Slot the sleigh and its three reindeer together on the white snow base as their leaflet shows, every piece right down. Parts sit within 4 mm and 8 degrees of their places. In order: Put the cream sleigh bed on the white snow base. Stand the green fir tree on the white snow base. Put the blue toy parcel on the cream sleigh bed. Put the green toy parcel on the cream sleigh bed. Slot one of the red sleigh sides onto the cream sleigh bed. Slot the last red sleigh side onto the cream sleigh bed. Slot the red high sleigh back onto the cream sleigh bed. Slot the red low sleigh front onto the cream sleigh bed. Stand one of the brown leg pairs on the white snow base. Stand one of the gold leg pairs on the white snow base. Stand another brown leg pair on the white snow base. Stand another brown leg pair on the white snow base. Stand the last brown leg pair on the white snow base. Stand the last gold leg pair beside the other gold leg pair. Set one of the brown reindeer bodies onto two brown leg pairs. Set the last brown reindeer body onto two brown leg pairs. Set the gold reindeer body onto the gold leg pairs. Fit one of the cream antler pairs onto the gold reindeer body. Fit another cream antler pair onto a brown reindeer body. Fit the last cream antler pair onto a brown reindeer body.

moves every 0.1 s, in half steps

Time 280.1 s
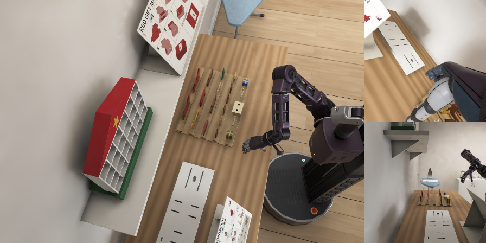C565 R557884380500600500400500497081t513490603i518589604m503590605r489590602l476588586e589817444

R501500497
E510500
E533500
E560499
E575499
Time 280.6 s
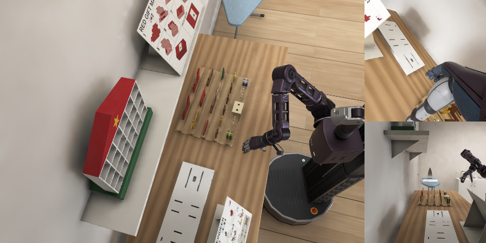C565 R557884380500600500400500496081t513490603i518589604m503590605r489590602l476588586e589817444

E568499
hold
hold
hold
hold
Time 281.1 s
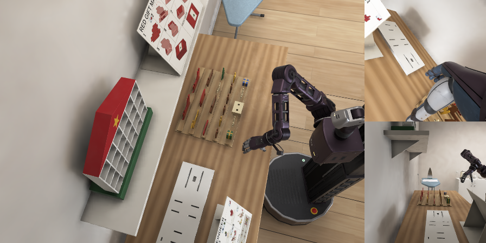C565 R557884380500600500400500496081t513490603i518589604m503590605r489590602l476588586e589817444

hold
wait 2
B503501499
B512505495
B524510490
B530512487
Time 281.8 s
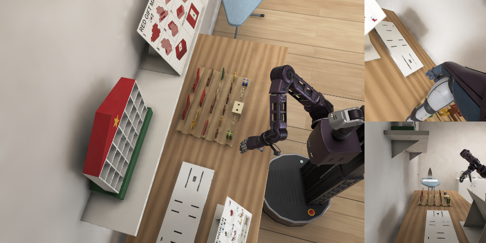C565 R552884379500600500400500498081t513490603i518589604m503590605r489590602l476588586e585817443

B525510490
hold
hold
hold
hold
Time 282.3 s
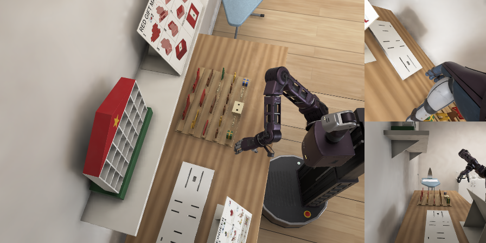C565 R547884378500600500400500500081t513490603i518589604m503590605r489590602l476588586e580817442

hold
hold
hold
hold
hold
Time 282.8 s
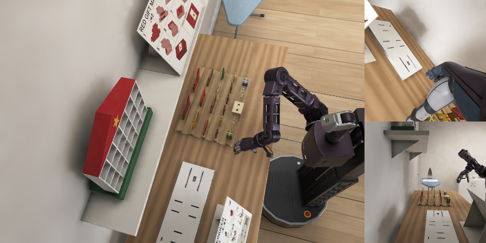C565 R546884378500600500400500500081t513490603i518589604m503590605r489590602l476588586e580817442

Rt508504502i500503499m500501500
Rt534525500i501510495m500509498r500504499
Rt549551488i503523486m500520495r498514494l498504498
Rt540571470i504527480m500531486r497520490l494509493
Rt505573460m500528483r497521487l491513488
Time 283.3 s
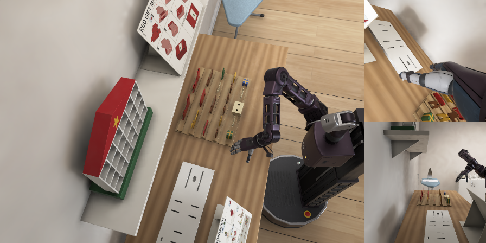C565 R546884378500600500400500500053t567548585i521612590m503616596r487607595l473593583e580817442

Rt485551470i502510491m500515490
Rt486523485i501504495m501506494r499507494l495508491
Rt490507497i501501499m501498501l498503496
Rt495497506i502495504m500470516r500488508l499500500
Rt491491512i502488510m500425508r503446513l503474513
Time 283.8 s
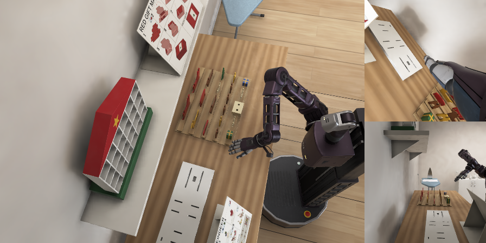C565 R546884378500600500400500500015t548583568i523614589m504608600r486609593l467599577e580817442

Rt486486513i502484512m501414471r505418486l511441503
Rt482485509i501481511m501443452r505434457l514435474
Rt486491504i500488506m501481462r502470451l508459460
Rt492496502i500492503r501496472l505490468
Rt498498500m500500494
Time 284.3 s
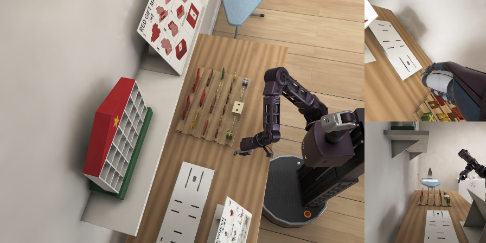C565 R546884378500600500400500500000t528568579i524593601m505533558r492532551l481531549e580817442

Rt499498500m500501495r500500497l501501495
R492510496t500498500l500500498
R480524492502500502500
R462544488504500502500
R448558486506498502500
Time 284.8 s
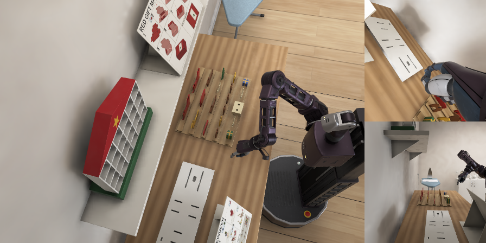C565 R541890377499600501400499499000t528566579i524592602m505534554r491532549l481531546e576820439

R436572484508498502500
R428580482508498504500
R424586480508498506500e448574460
R420590480508498506500e450584462
R420590480508498506500e454598468
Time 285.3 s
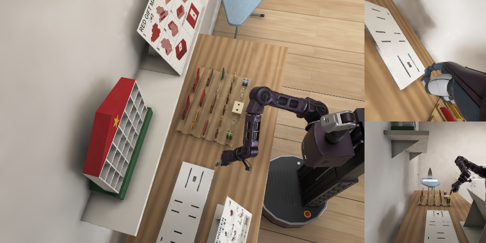C565 R521912373497600509400497498000t528566579i524592602m505534554r491532549l481531546e564836430

R420590482508498506500e462598466
R422588482508498506500e468606464
R424588482508498506500e478600462
R426584482508498506500e486604460
R432576484506498506500
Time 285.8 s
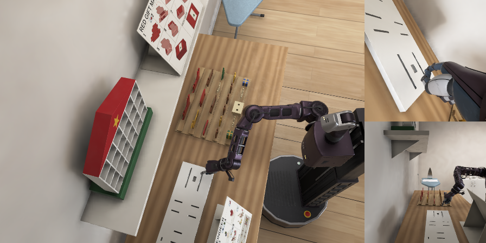C565 R501934369494599516400494496000t528566579i524592602m505534554r491532549l481531546e557862420

R444564486506498506500
R458548488e504562462
R476528492502500504500
R490512498
hold
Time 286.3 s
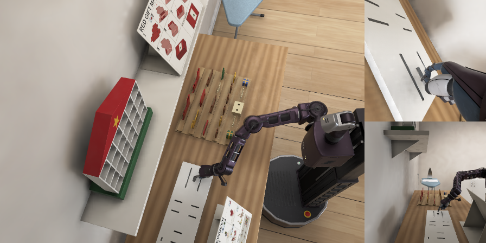C565 R494943367491598518400492495000t528566579i524592602m505534554r491532549l481531546e557875412

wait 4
R502498498
hold
hold
R502510502e502516506
R502524504e502532504
R502532504e504534502
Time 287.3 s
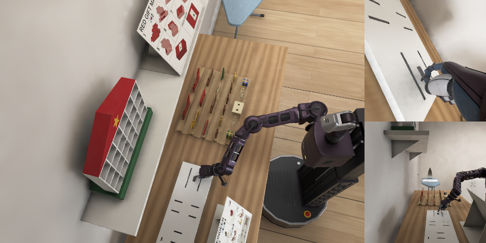C565 R494945367491598518400492495000t528566579i524592602m505534554r491532549l481531546e557878412

R502528502e504530500
R502516500e504520502
hold
hold
R502500498
hold
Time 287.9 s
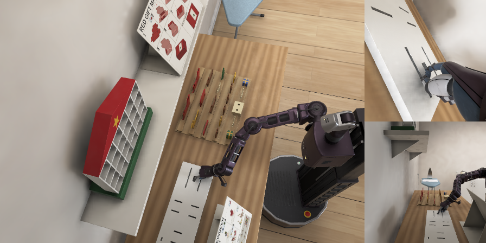C565 R494949368491598518400492495000t528566579i524592602m505534554r491532549l481531546e558882413

hold
hold
R502498504
R504498508
R506498512
R506500514
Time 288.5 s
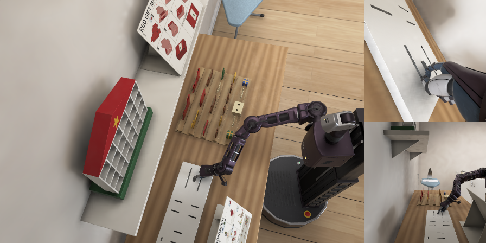C565 R494949369491598518400492495000t528566579i526594601m505534554r491532549l481531546e558882414

R508500522
R510498534i497499501
R514498550i497498501
R518498568i493495503
R521498582i492494503e501482574
